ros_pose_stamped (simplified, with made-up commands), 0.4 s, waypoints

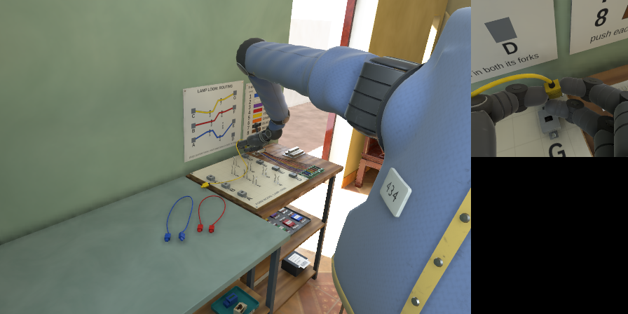R 192 -1278 60, 42 -70 -58, -90 -40 -17, 3, tips 0 -13 159, 15 20 159, -15 5 159. Base. Camera 399 287 684, -10 -91 -40, -100 9 5
pose: {position: {x: 0.1915, y: -1.2776, z: 0.0605}, orientation: {x: 0.723, y: -0.517, z: 0.419, w: 0.184}}
gripper: {position: 0.0033}
thumb: {thumb_x: 0.0000, thumb_y: -0.0132, thumb_z: 0.1592}
index: {index_x: 0.0152, index_y: 0.0200, index_z: 0.1595}
middle: {middle_x: -0.0152, middle_y: 0.0051, middle_z: 0.1593}
base: {forward: 0.0000, left: 0.0000, turn_left: 0.000}

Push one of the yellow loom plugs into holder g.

pose: {position: {x: 0.1911, y: -1.2725, z: 0.0587}, orientation: {x: 0.740, y: -0.524, z: 0.387, w: 0.168}}
gripper: {position: 0.0000}
thumb: {thumb_x: 0.0000, thumb_y: -0.0069, thumb_z: 0.1553}
index: {index_x: 0.0152, index_y: 0.0143, index_z: 0.1577}
middle: {middle_x: -0.0152, middle_y: 0.0029, middle_z: 0.1575}
base: {forward: 0.0000, left: 0.0001, turn_left: 0.000}
